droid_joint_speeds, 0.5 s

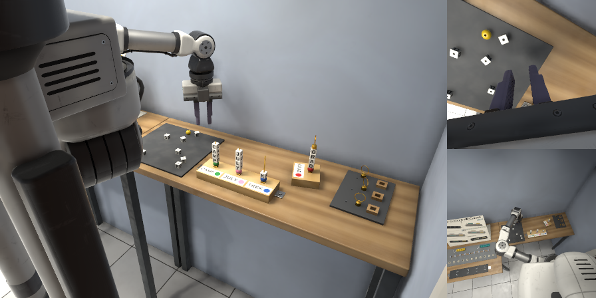R joints -76 103 99 100 79 79 111, 701 229 883, 0 -1 -100, 73 -68 0, 23. Torso joints 616. Base. Camera 50 -386 1323, 66 54 -52, 63 -77 -1

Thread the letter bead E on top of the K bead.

[0.04, -0.12, 0.13, -0.23, 0.08, -0.07, -0.04, 0.79, 0.000, 0.000, 0.000, 0.000]
